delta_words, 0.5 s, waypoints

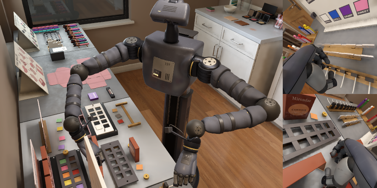R -214 970 843, 1 100 0, 82 -1 -58, 21, tips 17 22 106, 17 71 107, 6 44 74, -10 40 66, -21 39 59. L 158 855 646, 0 100 0, 41 0 91, 10, tips 17 -29 106, 17 -65 108, 6 -44 74, -10 -40 66, -22 -39 59. Base. Camera 1019, 1 56 83, 100 -1 0

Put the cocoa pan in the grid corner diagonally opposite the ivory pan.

R down 33 near 3 ccw 2 close 1t500500500i500500500m500500500r500499499l500500499 L right 0 close 1t500500500i500500500m500500500r500500500l501500500 B500500500
